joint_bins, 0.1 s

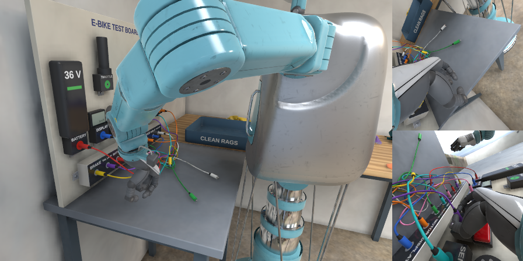R joints 112 20 -140 80 -7 19 74, 583 -81 173, 40 2 -92, -6 100 0, 2, tips 19 35 106, 19 58 107, 7 46 62. L joints 97 67 -123 110 93 -43 -65, 388 313 81, 19 28 -94, 13 94 31, 13, tips 18 -28 106, 18 -66 108, 6 -44 74. Torso joints 338. Base. Camera 119 744 429, 27 -92 -30, -96 -29 4

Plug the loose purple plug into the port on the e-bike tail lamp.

128 128 128 128 128 128 128 0 128 129 128 128 127 128 128 128 128 128 128 128 128 128 128 128 33 128 128 128 128 128 128 128 128 128 128 128 128 128
